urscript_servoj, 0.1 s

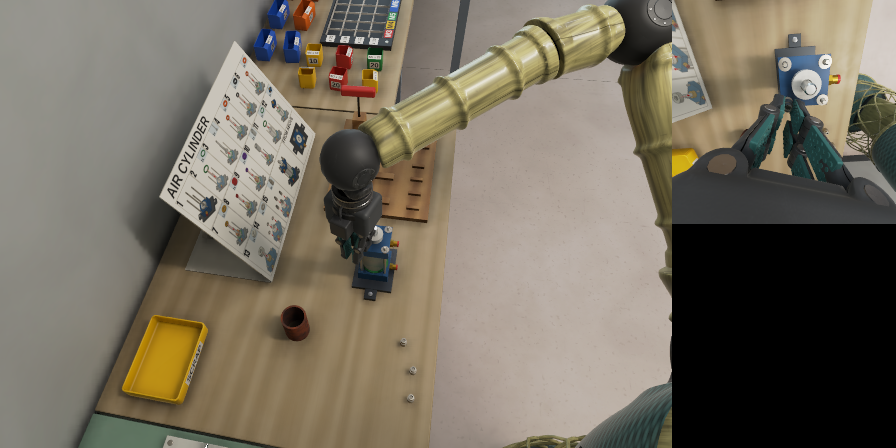R joints 136 38 59 109 -57 -81 -31, 660 -131 144, -1 0 -100, -100 2 1, 11. Torso joints 453. Base. Camera 403 275 921, 33 -46 -83, -86 -51 -7
servoj([2.3664, 0.6681, 1.0324, 1.8970, -0.9879, -1.4130, -0.5396])
rq_move(231)
set_torso([0.453])
set_base([0.000, 0.000, 0.0000])

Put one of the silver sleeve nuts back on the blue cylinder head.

servoj([2.3951, 0.6495, 0.9817, 1.8879, -0.9651, -1.3799, -0.2452])
rq_move(255)
set_base([0.000, 0.000, -0.0001])
